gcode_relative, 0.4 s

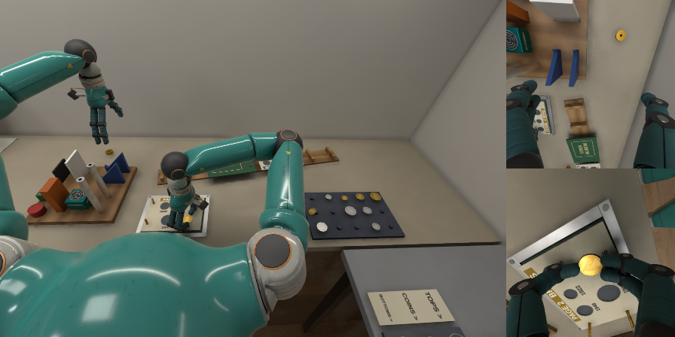R 341 -8 18, 0 1 -100, -91 42 1, 26, tips 0 -23 130, 12 20 131, -12 20 130. L 608 262 189, 0 0 -100, 100 0 0, 126, tips 0 83 140, 12 -82 142, -12 -82 142. Base. Camera -91 -154 651, 72 -9 -68, -6 -100 6

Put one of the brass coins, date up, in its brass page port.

T1 G91 G1 X0.0 Y0.0 Z0.0 A0.0 B0.0 C0.0 S33.0
T1 M100 (thumb) 0.0 -8.0 2.0
T1 M100 (index) 0.0 7.3 1.2
T1 M100 (middle) 0.0 7.5 1.9
T2 G91 G1 X0.0 Y0.0 Z0.0 A0.0 B0.0 C0.0 S125.8
